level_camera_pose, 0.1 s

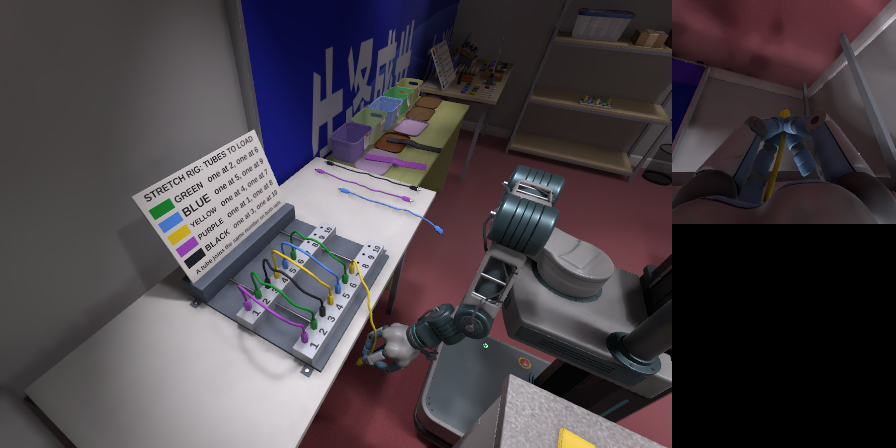R 105 843 404, -61 79 8, -64 -44 -63, 2, tips 0 -8 160, 10 0 157, 0 13 159, -13 0 159. Base. Camera 1515, 1 66 75, 100 -1 0
R526711351439579508436456437002t500500500i500500500m500500500r500500500 B500500500

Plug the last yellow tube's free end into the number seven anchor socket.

R527710351439579508436456437000t500527482i472500480m500468477r534500477
